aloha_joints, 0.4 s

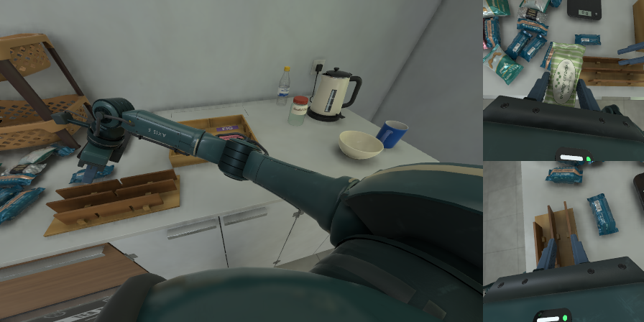R joints 72 -6 -54 56 -110 72 -27, 572 164 1025, 14 63 -77, 97 -23 -1, 29. L joints 78 75 -57 96 -88 76 -5, 529 398 1122, 54 -25 -81, -42 -91 0, 52. Torso joints 412. Base. Head -30 42. Camera 102 -42 1347, 64 -37 -67, -50 -87 0
[1.364, 1.306, -0.992, 1.668, -1.538, 1.323, -0.084, 0.48, 1.250, -0.113, -0.938, 0.977, -1.926, 1.263, -0.466, 0.26, 0.412, 0.000, 0.000, 0.000, -0.524, 0.733]

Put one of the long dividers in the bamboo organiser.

[1.363, 1.307, -0.992, 1.668, -1.536, 1.322, -0.086, 0.46, 1.251, -0.114, -0.939, 0.976, -1.926, 1.263, -0.465, 0.26, 0.412, -0.002, -0.031, 0.012, -0.524, 0.733]
